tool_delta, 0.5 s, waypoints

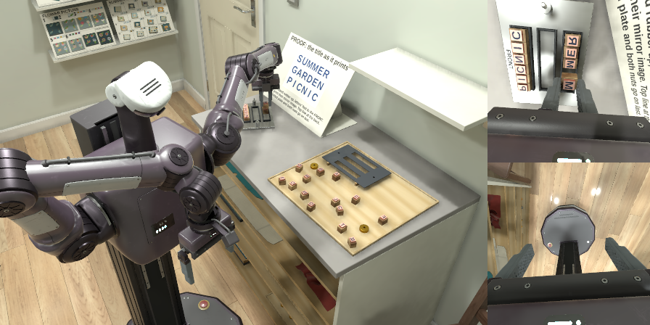R -109 774 635, 0 100 0, -70 0 -72, 110. L 51 929 1583, 1 100 0, 100 -1 5, 23. Base. Camera 1004, -3 62 79, 100 4 0

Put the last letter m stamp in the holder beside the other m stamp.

R500500500500500500500 L501501533501499500492 B500500500
